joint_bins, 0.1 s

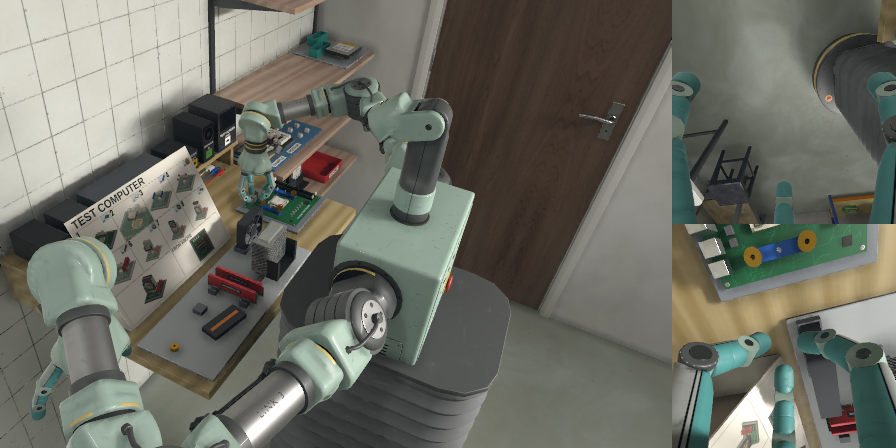R joints 101 52 -116 90 -108 87 55, 522 -361 120, 0 0 -100, -70 71 0, 27, tips 0 -22 146, 19 10 146, -19 11 146. L joints 138 81 -114 120 -123 137 -84, 328 428 307, 0 0 -100, 30 -95 0, 142, tips 0 82 147, 71 -41 147, -71 -41 147. Torso joints 376. Base. Camera -89 765 1011, 24 -76 -60, -92 -38 12

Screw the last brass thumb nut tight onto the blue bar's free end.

128 121 131 136 126 129 141 49 128 128 128 128 128 128 128 128 128 128 128 128 128 128 128 128 255 128 128 128 128 128 128 128 128 128 128 128 128 128
